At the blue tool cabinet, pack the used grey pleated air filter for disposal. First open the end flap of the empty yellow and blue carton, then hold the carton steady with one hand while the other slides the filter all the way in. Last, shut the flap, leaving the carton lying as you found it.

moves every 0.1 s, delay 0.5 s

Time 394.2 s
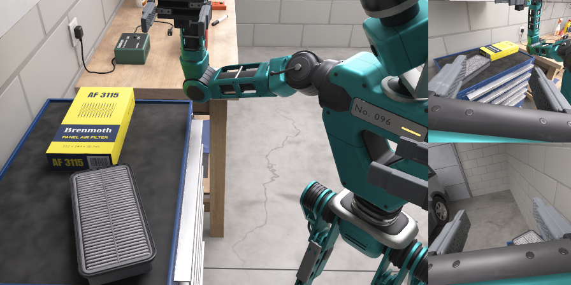C537 R482575432489507401401498511094e492643503 L560593361425507566566515573094e619661327

hold
R496506497502503498500
R489516493505507496500
R484525490507510494500
R481529489509512492500
R480531489510513491500
R480531489510513492500
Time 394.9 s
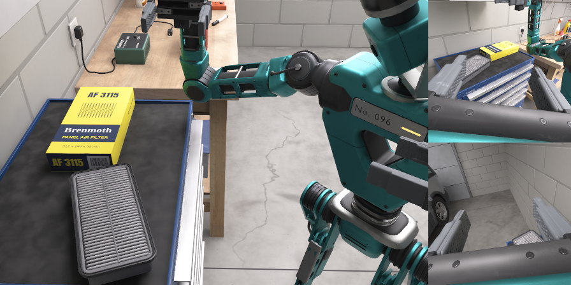C537 R481576432487508401401499513094e493643503 L560593361425507566566515573094e619661327

R480531489510513492500
R480530489510513492500
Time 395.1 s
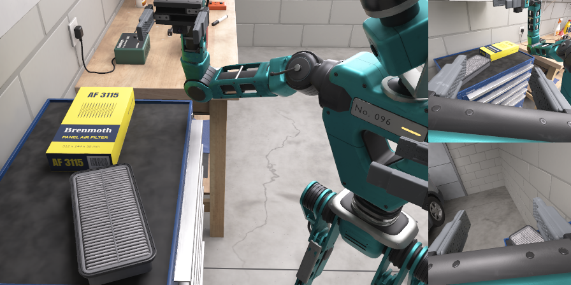C537 R477581429480514403402503521094e494644504 L560593361425507566566515573094e619661327

R481531489510513492500
R481531489509513491500
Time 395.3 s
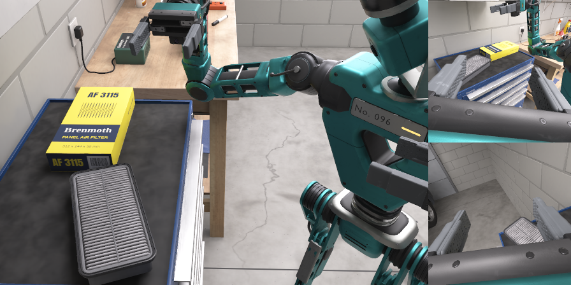C537 R473588427472523407405508531094e495643506 L560593361425507566566515573094e619661327

R481530489509513491500e498474507
R481530491510513492500e494480499
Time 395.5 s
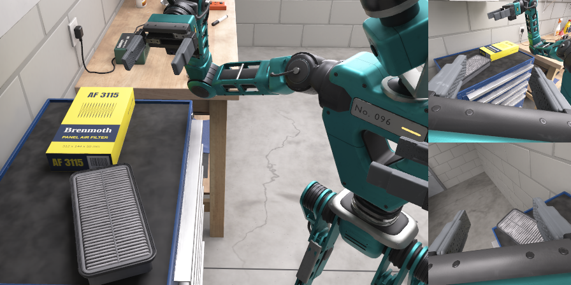C537 R468595424465532412409511540094e495641509 L560593361425507566566515573094e619661327

R481531491510513492500e488493484
R482530490509513492500
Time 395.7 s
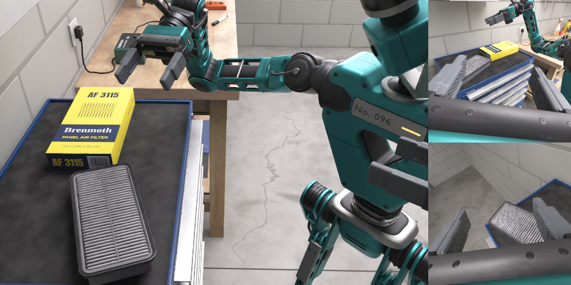C537 R464602422459541419415513550094e496637511 L560593361425507566566515573094e619661327

R482530490509513492500
R483530490510513492500
